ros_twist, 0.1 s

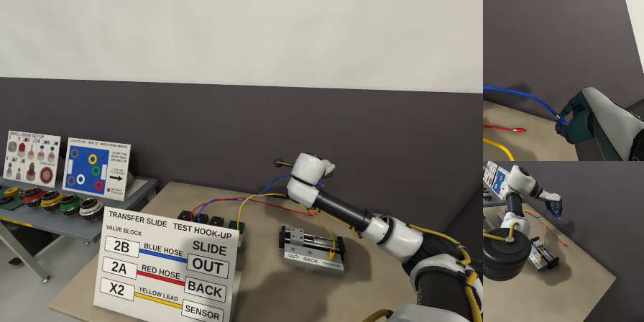R 400 -584 261, 5 -39 -92, 40 -83 38, 3, tips 15 35 124, 15 60 126, 7 45 62, -10 44 56, -22 42 51. Base. Head -31 28. Camera 77 -54 654, 74 -46 -49, -52 -85 1

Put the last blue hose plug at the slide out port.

twist: {linear: {x: 0.005, y: 0.060, z: 0.037}, angular: {x: 0.00, y: -0.57, z: -0.30}}
gripper: {position: 0.000}
thumb: {thumb_x: 0.000, thumb_y: 0.000, thumb_z: 0.000}
index: {index_x: 0.000, index_y: 0.000, index_z: 0.000}
middle: {middle_x: 0.000, middle_y: 0.000, middle_z: 0.000}
ring: {ring_x: 0.000, ring_y: 0.000, ring_z: 0.000}
little: {little_x: 0.000, little_y: 0.000, little_z: 0.000}
cmd_vel: {linear: {x: 0.000, y: 0.000}, angular: {z: 0.00}}
head: {pan: 0.00, tilt: 0.00}
